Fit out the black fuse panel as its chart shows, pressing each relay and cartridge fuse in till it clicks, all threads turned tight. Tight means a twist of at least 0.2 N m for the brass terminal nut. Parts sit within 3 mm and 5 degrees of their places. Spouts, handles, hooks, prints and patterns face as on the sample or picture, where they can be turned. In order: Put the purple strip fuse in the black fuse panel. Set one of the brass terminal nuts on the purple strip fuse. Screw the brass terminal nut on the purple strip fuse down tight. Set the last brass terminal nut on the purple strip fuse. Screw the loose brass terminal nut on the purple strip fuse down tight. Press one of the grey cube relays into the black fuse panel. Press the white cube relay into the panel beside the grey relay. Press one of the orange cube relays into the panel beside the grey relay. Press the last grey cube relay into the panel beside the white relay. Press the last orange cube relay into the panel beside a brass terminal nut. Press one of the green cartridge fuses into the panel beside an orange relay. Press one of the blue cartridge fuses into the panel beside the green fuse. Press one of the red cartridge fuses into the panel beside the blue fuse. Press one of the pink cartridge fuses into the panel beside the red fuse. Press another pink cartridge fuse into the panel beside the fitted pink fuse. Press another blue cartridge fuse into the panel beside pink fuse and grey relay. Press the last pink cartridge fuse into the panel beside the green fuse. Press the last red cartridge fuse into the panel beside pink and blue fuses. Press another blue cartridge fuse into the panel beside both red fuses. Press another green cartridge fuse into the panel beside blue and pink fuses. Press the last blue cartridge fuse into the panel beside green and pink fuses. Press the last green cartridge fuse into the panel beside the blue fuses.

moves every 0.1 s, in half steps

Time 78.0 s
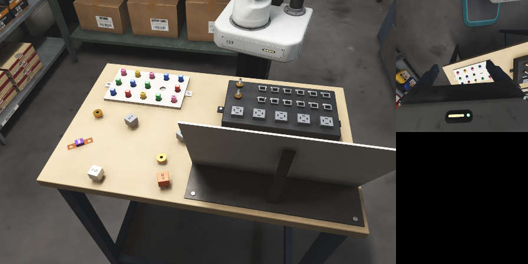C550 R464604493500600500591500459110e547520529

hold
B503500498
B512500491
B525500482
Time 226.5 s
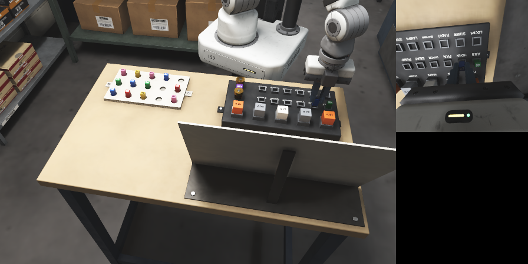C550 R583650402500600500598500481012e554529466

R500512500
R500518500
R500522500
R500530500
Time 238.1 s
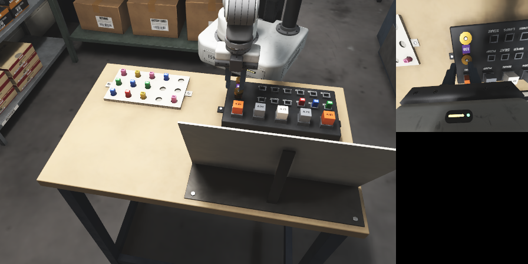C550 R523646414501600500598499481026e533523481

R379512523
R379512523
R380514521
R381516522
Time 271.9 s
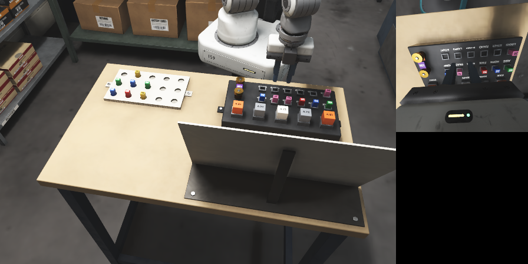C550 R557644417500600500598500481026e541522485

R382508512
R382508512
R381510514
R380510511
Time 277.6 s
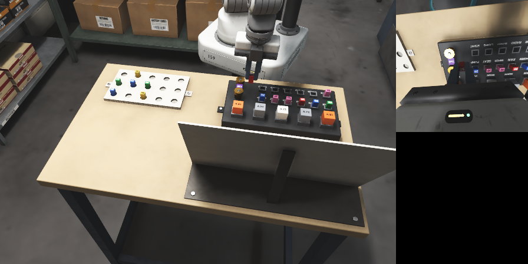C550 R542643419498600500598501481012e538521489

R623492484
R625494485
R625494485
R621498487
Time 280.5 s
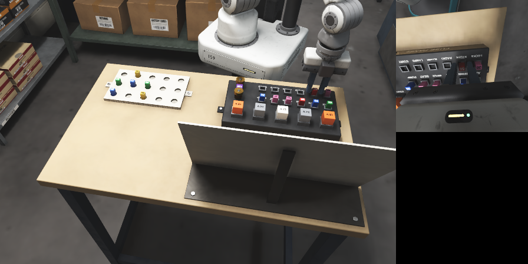C550 R585653415499600500598500481023e554527472

R494472501
R485450503500500500503
R453448511
R419462517
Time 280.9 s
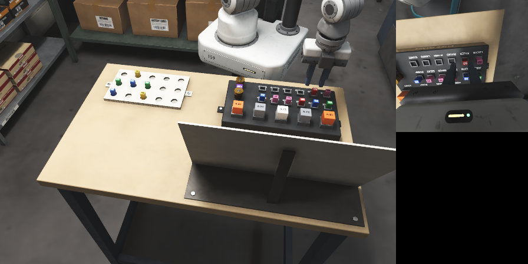C550 R582645416500600500598500481026e550524478

R393484521
R384498522
R383508524
R381510522
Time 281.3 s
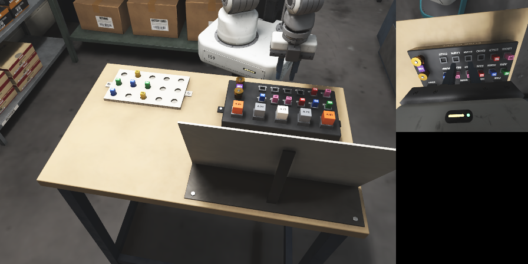C550 R559643420500600500598500481026e541522487

R381510522
R381510522
R381508522
R381508522
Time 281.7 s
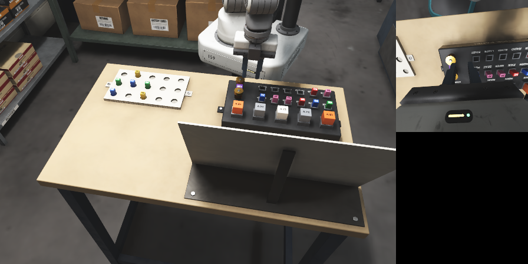C550 R536645424500600500598500481026e536521491

R381508522
R381510522
R381510522
R380508521
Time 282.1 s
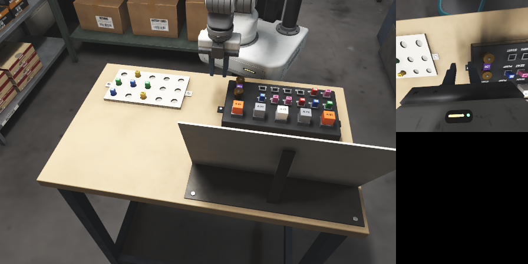C550 R512647429500600499598500481026e532521491

R380508521
R380508521502498501500
R380508521
R380510521
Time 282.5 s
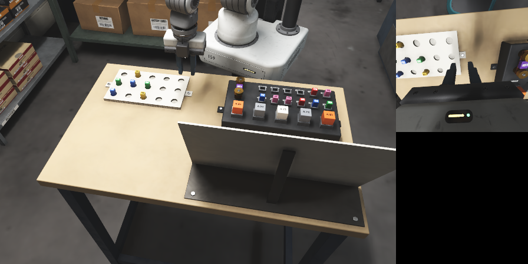C550 R489648433501600500598499482026e525522487

R380508521
R380508521
R380508521
R383512521
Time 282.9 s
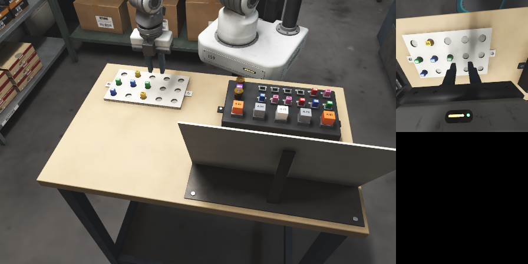C550 R465650438500600500598500482026e514525483

R392524518
R411536515
R441544509
R472542503
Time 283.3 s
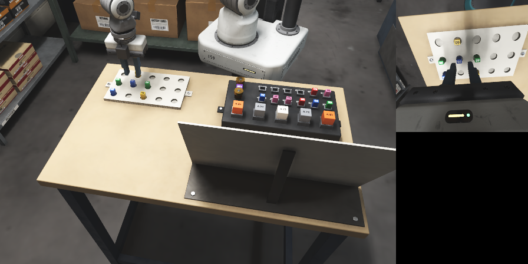C550 R447656441500600500598500482026e501530479

R492526501
R500510500
hold
hold
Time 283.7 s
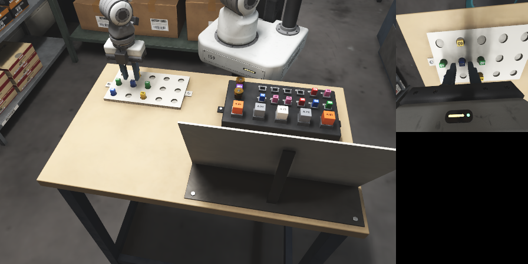C550 R446659441500600500598500482026e498532477

hold
R499508502500502500500
R499518502500502500497
R500524503500502500500
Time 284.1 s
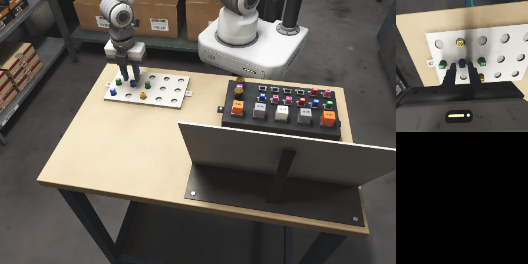C550 R446662441500600500598500481026e497532477

R502524501
R500516500
hold
R498502499
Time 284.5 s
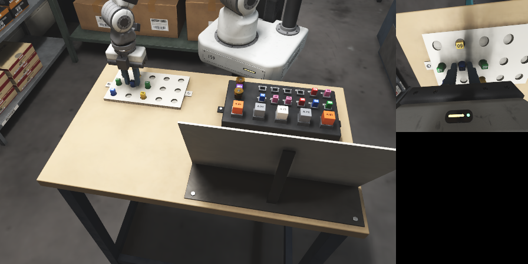C550 R446665441500600500598500481023e496533476

hold
R500500500500500500476
hold
hold
hold
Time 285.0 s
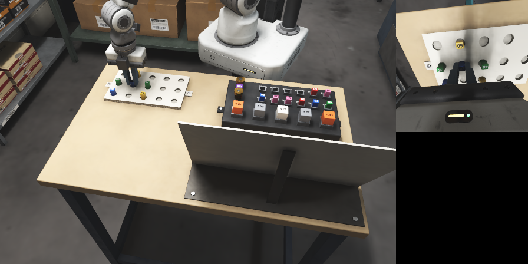C550 R446665441500600500598500481013e495534475

hold
hold
R502486501
R504458501
R520432498
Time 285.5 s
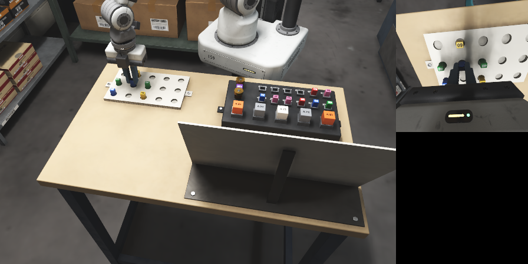C550 R446662442500600500598500481012e498532477

R546420491
R575432486
R598454481
R609476480
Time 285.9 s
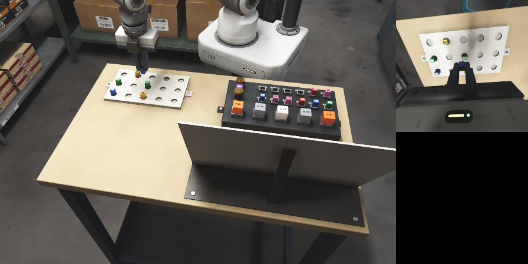C550 R460648439499600500598501481012e512525483

R613488478
R614494479
R614494479
R614494479
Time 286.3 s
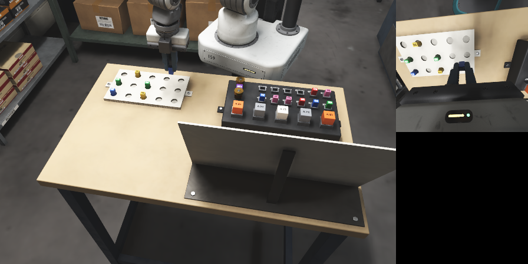C550 R482646435499600500598501481012e524522488

R614492477
R614494477
R614494477
R616494478
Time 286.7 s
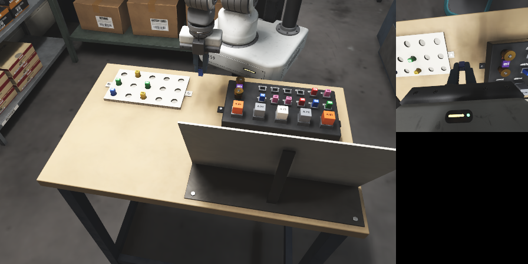C550 R505645430499600500598501481012e532521492

R616492478
R614492477
R614492477
R614494477
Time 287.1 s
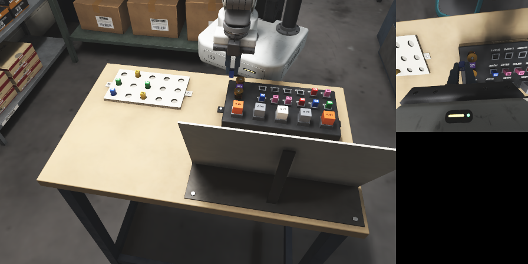C550 R528643426499600500598501481012e536521494

R616494478498498499500
R617492476
R617492476
R615494475
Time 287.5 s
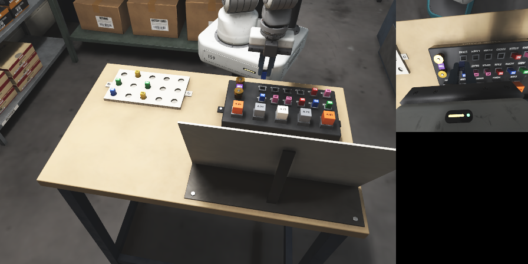C550 R551641421499600500598501482012e539521491

R614498477
R606508478
R590528481
R564542485
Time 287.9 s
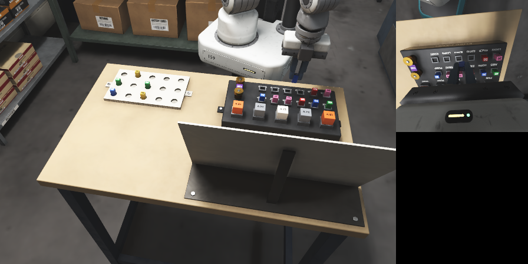C550 R572643418499600500598501482012e545523483

R535546492
R513534497
R503518500
hold
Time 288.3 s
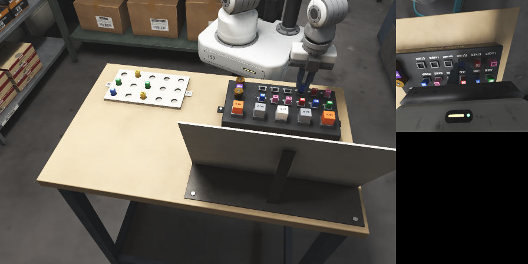C550 R576650417499600500598501482012e549525477

hold
hold
R498506499
R498512499500502500500
R498518499
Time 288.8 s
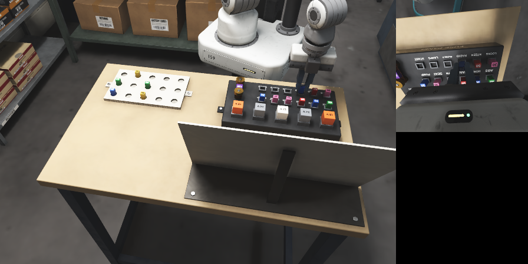C550 R576651416500600500598500481012e549525476

R498522499
R498528499
R498532499
R498528499
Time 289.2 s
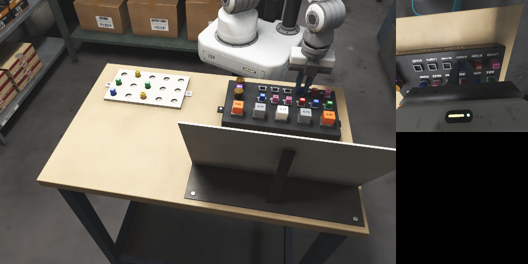C550 R576653416500600500598500481012e550525474

hold
hold
R500510500
R500500500
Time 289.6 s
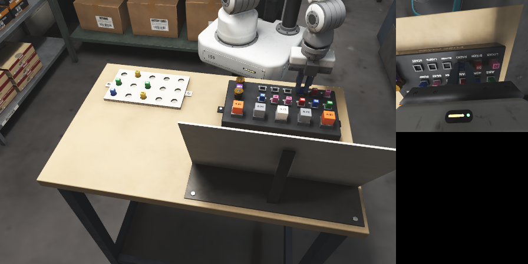C550 R576653416500600500598500481012e550526474

R500496500
R500496500500500500511
hold
hold
hold
